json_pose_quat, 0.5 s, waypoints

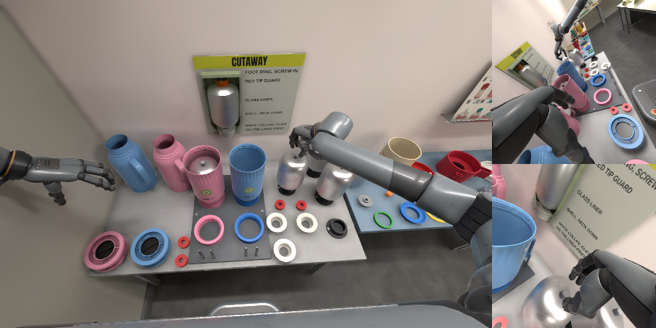R 636 -225 281, 0 0 -100, 96 27 0, 34, tips 16 22 124, 26 72 125, 6 72 125, -13 40 66. L 428 408 378, 0 0 -100, -40 92 0, 96, tips 17 13 122, 29 -106 123, 6 -107 124, -18 -107 121. Base. Camera 125 -4 869, 61 -3 -79, -5 -100 0
{"right": {"position": [0.636, -0.225, 0.281], "rotation": [0.001, 0.606, 0.796, 0.002], "gripper": 0.034, "thumb": [0.016, 0.022, 0.124], "index": [0.026, 0.072, 0.125], "middle": [0.006, 0.072, 0.125], "ring": [-0.013, 0.040, 0.066]}, "left": {"position": [0.428, 0.408, 0.378], "rotation": [0.002, -0.202, 0.979, 0.000], "gripper": 0.096, "thumb": [0.017, 0.013, 0.122], "index": [0.029, -0.106, 0.123], "middle": [0.006, -0.107, 0.124], "ring": [-0.018, -0.107, 0.121]}, "base": [0.000, 0.000, 0.000]}

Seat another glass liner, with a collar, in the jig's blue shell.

{"right": {"position": [0.635, -0.225, 0.247], "rotation": [0.002, 0.605, 0.796, -0.002], "gripper": 0.013, "thumb": [0.017, 0.033, 0.122], "index": [0.025, 0.065, 0.124], "middle": [0.006, 0.065, 0.123]}, "left": {"thumb": [0.017, 0.014, 0.122], "middle": [0.006, -0.107, 0.125]}}
